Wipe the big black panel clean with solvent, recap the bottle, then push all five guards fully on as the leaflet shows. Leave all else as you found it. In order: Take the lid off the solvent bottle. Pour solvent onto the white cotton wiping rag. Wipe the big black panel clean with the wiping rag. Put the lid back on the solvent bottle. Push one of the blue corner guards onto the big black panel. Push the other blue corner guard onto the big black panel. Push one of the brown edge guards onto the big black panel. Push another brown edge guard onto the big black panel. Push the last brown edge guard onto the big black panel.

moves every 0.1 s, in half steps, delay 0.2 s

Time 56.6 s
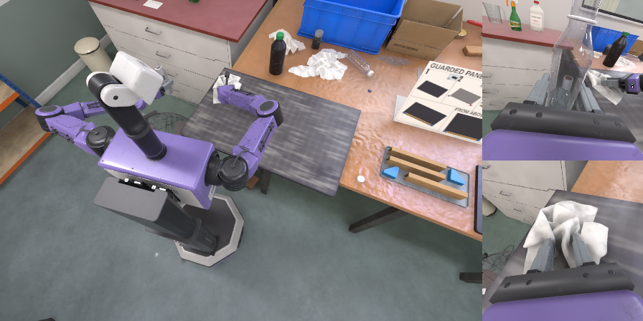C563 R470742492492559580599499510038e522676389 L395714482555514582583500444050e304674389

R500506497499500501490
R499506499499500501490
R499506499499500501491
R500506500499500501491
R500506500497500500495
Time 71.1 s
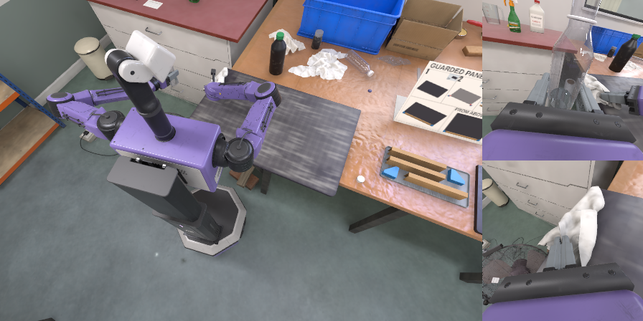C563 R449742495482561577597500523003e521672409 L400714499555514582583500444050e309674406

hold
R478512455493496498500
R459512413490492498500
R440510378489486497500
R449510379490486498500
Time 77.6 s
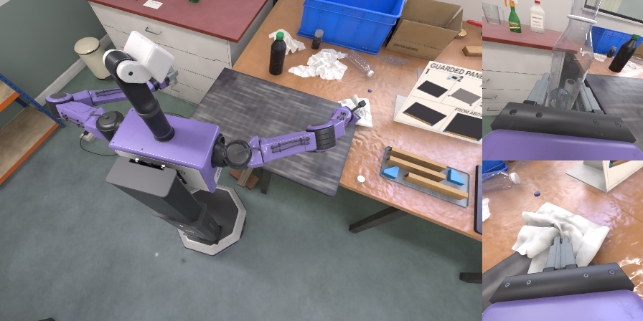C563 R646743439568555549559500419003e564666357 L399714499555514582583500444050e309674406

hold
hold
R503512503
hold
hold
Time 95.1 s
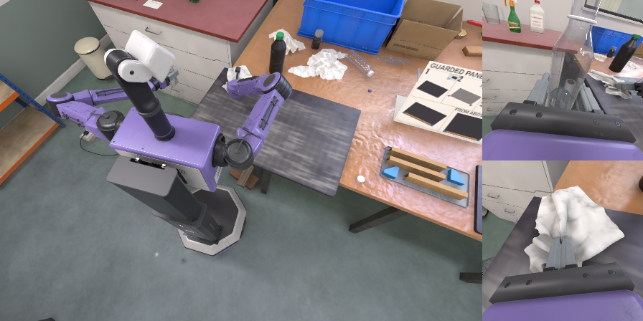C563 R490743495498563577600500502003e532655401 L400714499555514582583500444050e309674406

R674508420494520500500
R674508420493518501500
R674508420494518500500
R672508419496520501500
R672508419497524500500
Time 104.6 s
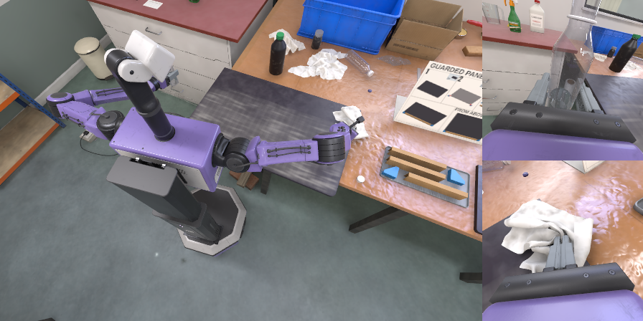C563 R632743412560562550564500423003e563651336 L400714499555514582583500444050e309674406

R399510538495472507500e488460522
R374510561495462507500e491470519
R352510573494456505500e492476518
R341510578494454505500e492478521
R334510579494456505500e493482531
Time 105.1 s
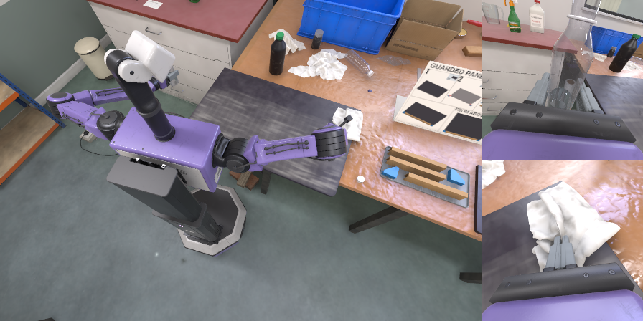C563 R611743419548565559578499437003e560643338 L400714499555514582583500444050e309674406

R331508581496458504500e492484542
R329508583496460504500e493488552
R329508583496460504500e491490565
R328508581496460504500e490492572
R328508581497460503500
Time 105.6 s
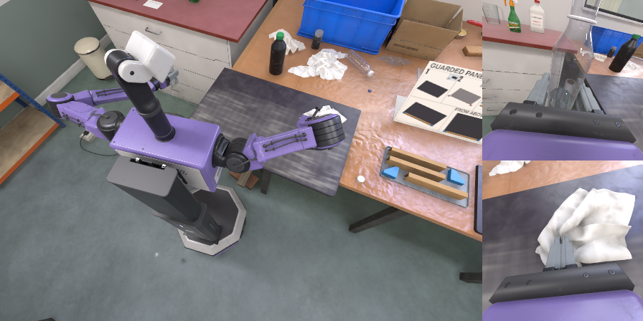C563 R576743435528567568593499463003e558639347 L400714499555514582583500444050e309674406

R328508581498462504500
R328506581500464503500
R329506580500466503500e460502607
R329506580499468501500e447498614
R329506580499470501500e434498617
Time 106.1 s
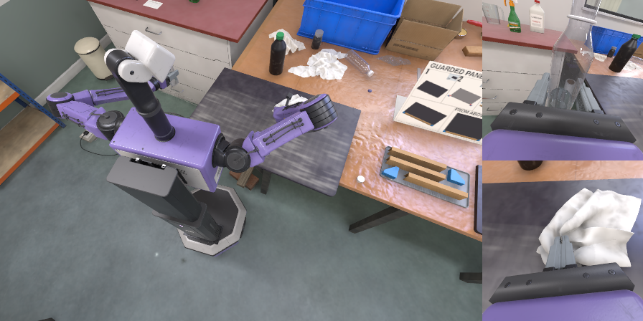C563 R541743452510568573599499487003e553638366 L400714499555514582583500444050e309674406

R328506581499474501500e425504614
R328506581501476501500e413508612
R328506581501480501500e402510606
R329506580501482501500e394514597
R329506580501486501500e381516589
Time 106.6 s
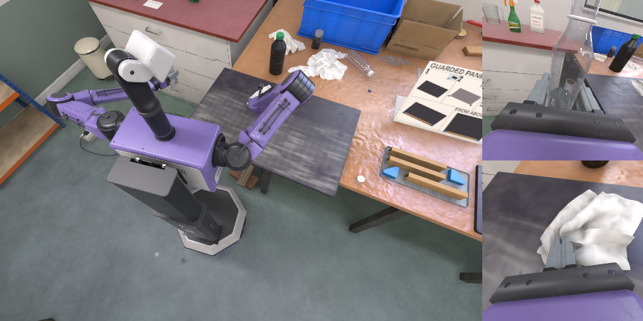C563 R505743469497567574600499505003e537637390 L400714499555514582583500444050e309674406

R329506580504488502500e377520579
R328504578504490502500e369526570
R334504576504488502500e381532557
R344504569504484502500e392538545
R366504560506482503500e414540533
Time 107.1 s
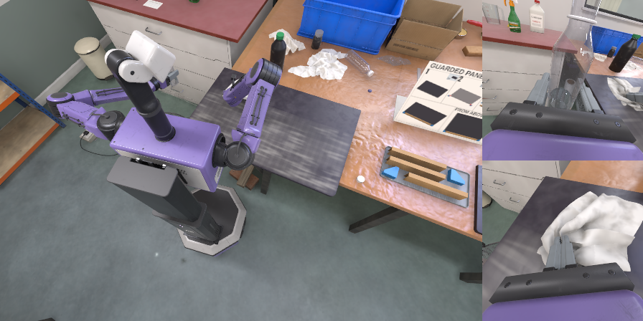C563 R470743485490565575599500513003e511641406 L400714499555514582583500444050e309674406

R387504546506482503500
R419504512501486501500
R450506478
R501506456496500498500
R548506448494506500500
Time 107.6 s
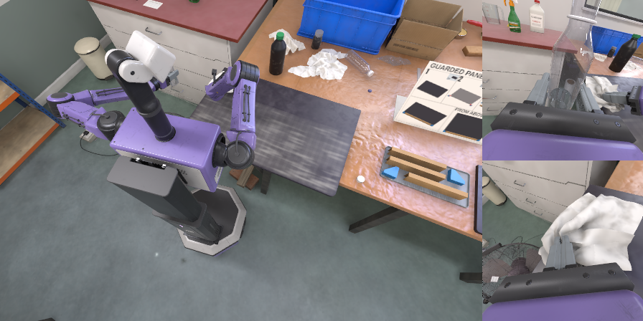C563 R449743492482563576597500523003e498646410 L400714499555514582583500444050e309674406

R596506445493510498500
R627506441493510498500e589470470
R649506432493508498500e608470458
R662506425493506498500e620474445
R666506421494508500500e628480432
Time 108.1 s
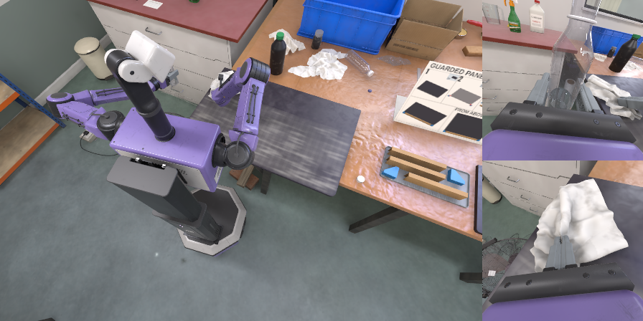C563 R466743480487565575598500518003e512640405 L400714499555514582583500444050e309674406

R668506420494510500500e625488421
R669506421494512500500e620494409
R671506420494514500500e608492399
R671506420494518500500e597496393
R671506420494522500500
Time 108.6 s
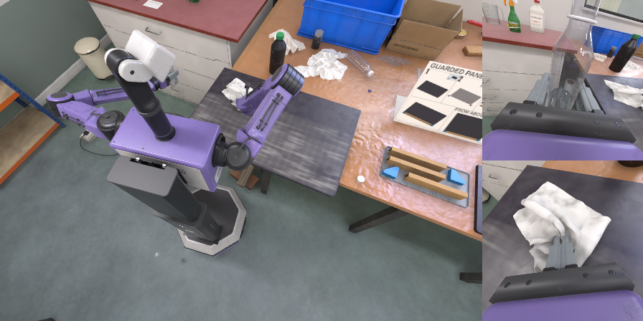C563 R502743464492567574599500511003e538637388 L400714499555514582583500444050e309674406

R671506420496526498500
R674506420497530500500
R672508419499532499500e548506386
R672508419497534500500e530500399
R672508419499536499500e517496412
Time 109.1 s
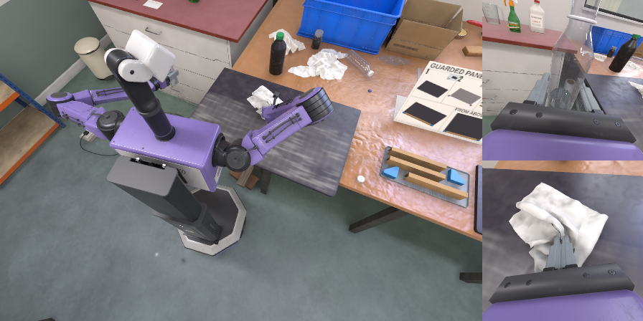C563 R537743447505568573600501493003e555638361 L400714499555514582583500444050e309674406

R675508419497538500500e511498417
R675508419499540499500e509504424
R677508418499542499500e504502439
R675508416500542497500e502502455
R677508415500544497500e500500473
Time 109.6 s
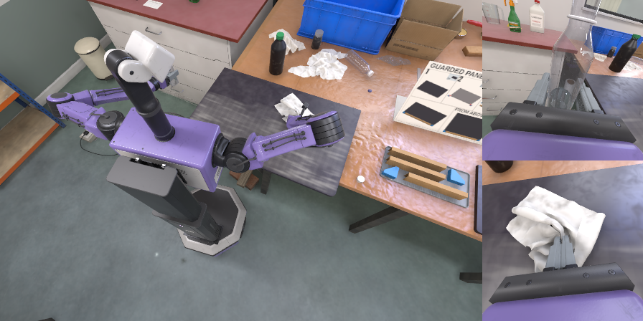C563 R572743431523568570595501468003e558638343 L400714499555514582583500444050e309674406

R677508415500544497500e502508479
R675508416500544497500e507516480
R669508419503544497500e509520489
R656508422501546499500e510520502
R638508431500542497500e509518516
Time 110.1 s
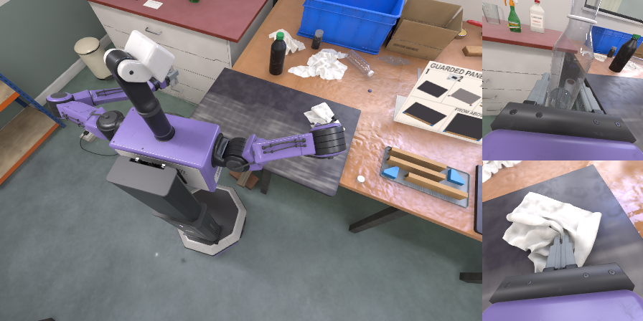C563 R608743414544566561581501441003e559640336 L400714499555514582583500444050e309674406

R612508444500536497500
R574508462500524497500
R541510479499514499500
hold
hold
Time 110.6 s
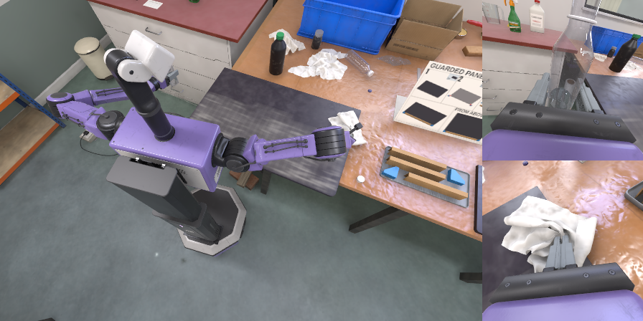C563 R628743404557565551566501425003e560643337 L400714499555514582583500444050e309674406

hold
R494510476499500501500
R481510461499496501500e493488474
R454510474497484503500e490482480
R429510505497474503500e489476497
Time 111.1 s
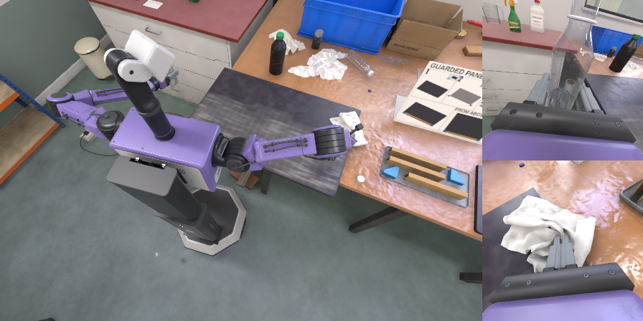C563 R627743402558564550566500425003e560642335 L400714499555514582583500444050e309674406

R398510539496468504500e488474514
R374510561494464505500e489472521
R352510573493462507500e487472528
R341508578493458507500e489474535
R333508582494458505500e488478541
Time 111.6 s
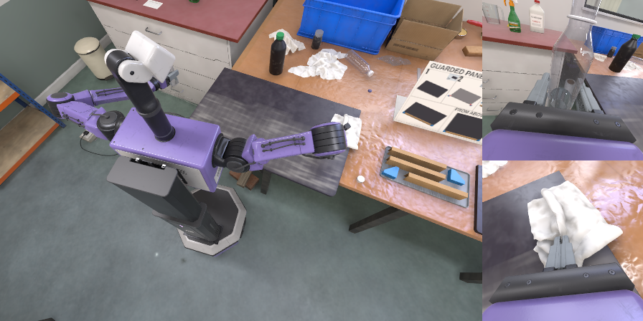C563 R606743408545566560580499441003e557636337 L400714499555514582583500444050e309674406

R331508581496456504500e489482548
R329508583496456504500e489488556
R329508583496456504500e489490565
R329508583496456504500e485494573
R329508583497458503500e482498584
